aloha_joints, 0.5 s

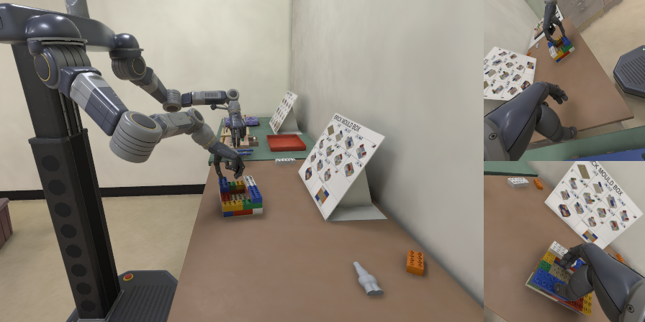R joints 28 58 -102 97 20 -69 74, 475 -20 93, 1 1 -100, 99 17 1, 38, tips 15 20 124, 24 73 125, 7 73 125, -10 42 60, -22 40 55. L joints 64 58 -69 57 89 -88 -91, 482 380 108, 0 0 -100, -23 97 0, 58, tips 15 -10 125, 24 -83 126, 7 -83 125, -10 -40 66, -21 -39 59. Torso joints 638. Base. Camera 553 -962 465, -3 95 -32, 100 2 -3
[1.119, 1.011, -1.199, 0.997, 1.556, -1.542, -1.581, 0.61, 0.015, -0.010, 0.125, 0.024, -0.083, 0.126, 0.007, -0.083, 0.125, -0.010, -0.040, 0.066, -0.021, -0.039, 0.059, 0.497, 1.006, -1.782, 1.696, 0.352, -1.208, 1.284, 0.40, 0.015, 0.020, 0.124, 0.024, 0.073, 0.125, 0.007, 0.073, 0.125, -0.010, 0.042, 0.060, -0.022, 0.040, 0.055, 0.638, 0.000, 0.000, 0.000]

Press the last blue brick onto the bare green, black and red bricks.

[1.115, 1.010, -1.199, 0.989, 1.556, -1.540, -1.585, 0.61, 0.015, -0.010, 0.125, 0.024, -0.083, 0.126, 0.007, -0.084, 0.125, -0.010, -0.040, 0.066, -0.020, -0.039, 0.059, 0.466, 0.980, -1.785, 1.605, 0.337, -1.156, 1.274, 0.40, 0.015, 0.021, 0.124, 0.024, 0.073, 0.125, 0.007, 0.074, 0.125, -0.010, 0.040, 0.067, -0.021, 0.039, 0.058, 0.639, 0.000, 0.000, 0.000]
